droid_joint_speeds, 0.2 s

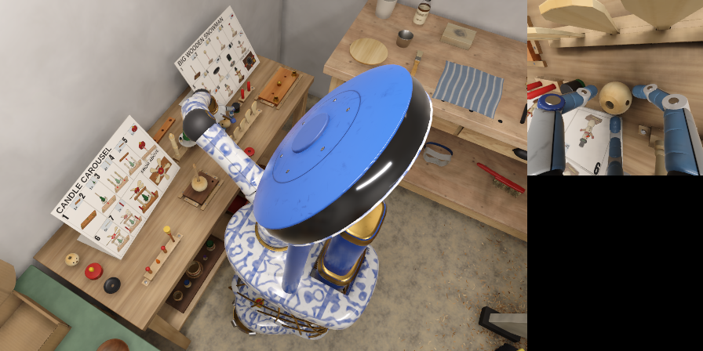R joints 4 55 -39 88 17 34 -96, 513 -358 37, -2 -41 -91, 53 77 -35, 59, tips 0 -37 147, 32 18 147, -32 19 146. Torso joints 538. Base. Camera -130 453 1281, 25 -45 -86, -87 -48 0

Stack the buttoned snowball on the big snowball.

[0.06, 0.07, 0.04, -0.04, 0.01, -0.04, 0.00, 0.59, 0.000, 0.000, 0.000, 0.000, 0.000, 0.000, 0.000, 0.000, 0.000, 0.000, 0.000, 0.000, 0.00]
